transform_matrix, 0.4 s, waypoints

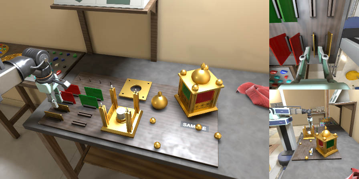R 90 587 67, 0 0 -100, 0 -100 0, 24. Camera 628 131 659, -26 70 -67, 95 30 -6
matrix: 1.000 0.004 0.001 0.090 0.004 -1.000 0.003 0.587 0.001 -0.003 -1.000 0.067; gripper: 0.024

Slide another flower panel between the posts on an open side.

matrix: 1.000 0.004 0.000 0.090 0.004 -1.000 0.002 0.587 0.001 -0.002 -1.000 0.050
